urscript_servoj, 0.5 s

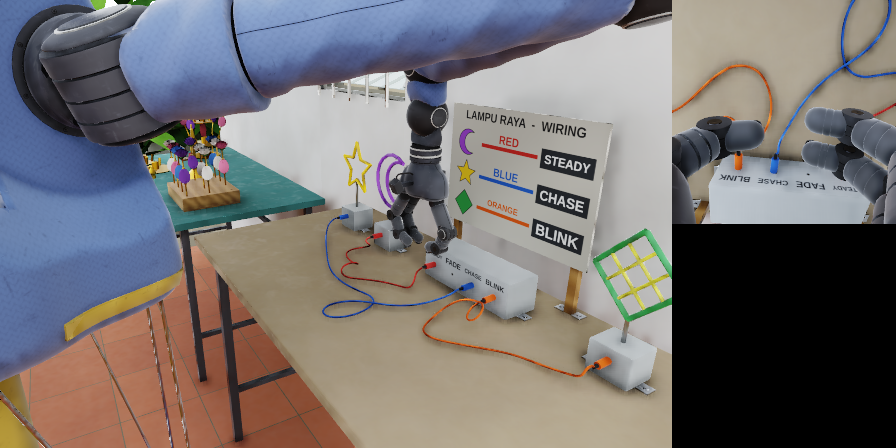R joints 111 56 -118 126 -75 3 84, 602 -326 165, 0 0 -100, 28 96 0, 30, tips 0 -27 159, 15 25 160, -15 26 160. Torso joints 704. Base. Camera -218 -816 562, 71 62 -34, 65 -76 -2
servoj([1.9354, 0.9814, -2.0545, 2.2005, -1.3094, 0.0511, 1.4653])
rq_move(204)
set_thumb([0.000, -0.027, 0.159])
set_index([0.015, 0.025, 0.160])
set_middle([-0.015, 0.026, 0.160])
set_torso([0.704])
set_base([0.000, 0.000, 0.0000])

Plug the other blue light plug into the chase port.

halt
